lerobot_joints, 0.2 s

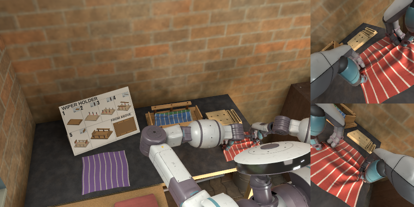R joints 132 88 -105 130 56 -57 52, 610 -391 22, 0 1 -100, 100 1 0, 0, tips 24 55 152, 30 75 153, 6 61 154. L joints 127 12 -99 111 51 -80 90, 644 -210 21, 0 1 -100, -96 26 0, 30, tips 21 -33 153, 30 -83 155, 6 -83 155. Torso joints 295. Base. Camera -265 565 1261, 73 -26 -63, -35 -94 -1
{"right_j1.pos": 131.6, "right_j2.pos": 87.7, "right_j3.pos": -104.7, "right_j4.pos": 130.5, "right_j5.pos": 56.2, "right_j6.pos": -57.5, "right_j7.pos": 52.3, "right_grip.pos": 0, "right_thumb_x.pos": 24.1, "right_thumb_y.pos": 54.7, "right_thumb_z.pos": 152.4, "right_index_x.pos": 29.9, "right_index_y.pos": 75.5, "right_index_z.pos": 153.2, "right_middle_x.pos": 5.7, "right_middle_y.pos": 60.7, "right_middle_z.pos": 154.4, "left_j1.pos": 127.2, "left_j2.pos": 11.7, "left_j3.pos": -98.9, "left_j4.pos": 110.9, "left_j5.pos": 51.0, "left_j6.pos": -80.1, "left_j7.pos": 89.8, "left_grip.pos": 25, "left_thumb_x.pos": 21.0, "left_thumb_y.pos": -32.9, "left_thumb_z.pos": 153.4, "left_index_x.pos": 30.1, "left_index_y.pos": -83.3, "left_index_z.pos": 154.6, "left_middle_x.pos": 5.8, "left_middle_y.pos": -83.3, "left_middle_z.pos": 154.7, "t1.pos": 295.0, "forward.pos": 0.0, "left.pos": 0.0, "turn_left.pos": 0.0}

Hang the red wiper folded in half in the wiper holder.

{"right_j1.pos": 131.6, "right_j2.pos": 87.7, "right_j3.pos": -104.7, "right_j4.pos": 130.4, "right_j5.pos": 56.2, "right_j6.pos": -57.4, "right_j7.pos": 52.3, "right_grip.pos": 0, "right_thumb_x.pos": 24.4, "right_thumb_y.pos": 75.8, "right_thumb_z.pos": 143.0, "right_index_x.pos": 29.6, "right_index_y.pos": 66.5, "right_index_z.pos": 150.5, "right_middle_x.pos": 6.6, "right_middle_y.pos": 52.6, "right_middle_z.pos": 150.1, "left_j1.pos": 127.0, "left_j2.pos": 11.7, "left_j3.pos": -99.2, "left_j4.pos": 111.0, "left_j5.pos": 50.6, "left_j6.pos": -80.1, "left_j7.pos": 90.0, "left_grip.pos": 18, "left_thumb_x.pos": 21.0, "left_thumb_y.pos": -38.4, "left_thumb_z.pos": 153.4, "left_index_x.pos": 30.1, "left_index_y.pos": -78.8, "left_index_z.pos": 154.6, "left_middle_x.pos": 5.8, "left_middle_y.pos": -78.8, "left_middle_z.pos": 154.7, "t1.pos": 294.8, "forward.pos": 0.0, "left.pos": 0.0, "turn_left.pos": 0.0}
